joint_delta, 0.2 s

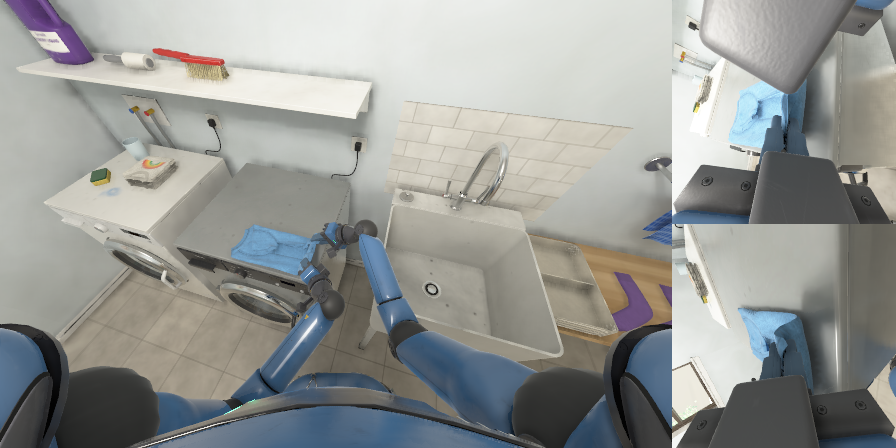R joints -15 19 84 44 -71 31, 596 76 58, 28 75 -59, -18 -57 -80, 7. L joints -41 -7 111 -57 -77 3, 492 103 61, 80 40 -46, -18 -57 -80, 8. Torso joints 676. Base. Camera 107 0 747, 63 0 -77, 0 -100 0

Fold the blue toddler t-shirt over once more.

R481521508470482539497 L532493545534505455501 B500500500
